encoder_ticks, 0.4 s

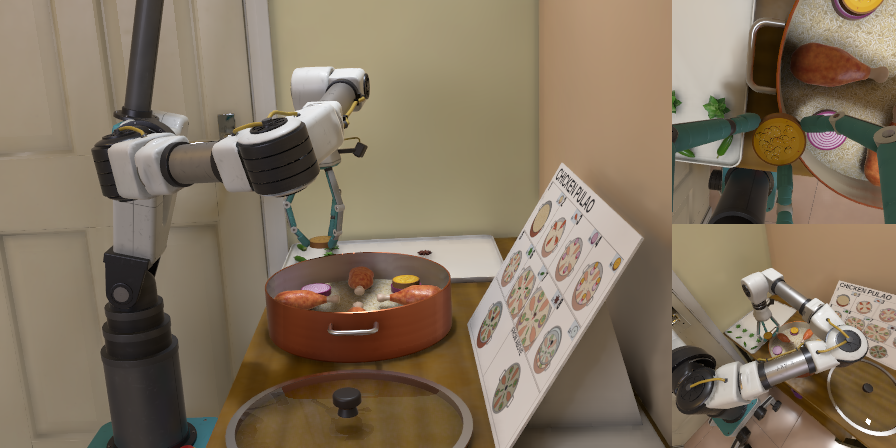R joints 111 42 -81 121 -78 99 13, 424 -87 121, 0 1 -100, -38 -92 0, 46, tips 0 -32 199, 21 12 199, -28 17 199. Torso joints 174. Base. Camera 563 -1601 549, -7 96 -25, 100 6 -7
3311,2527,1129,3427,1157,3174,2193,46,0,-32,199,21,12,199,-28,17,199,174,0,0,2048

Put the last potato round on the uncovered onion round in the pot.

3286,2650,1145,3479,1148,3190,1983,31,0,-26,198,14,8,197,-21,12,197,173,0,0,2048
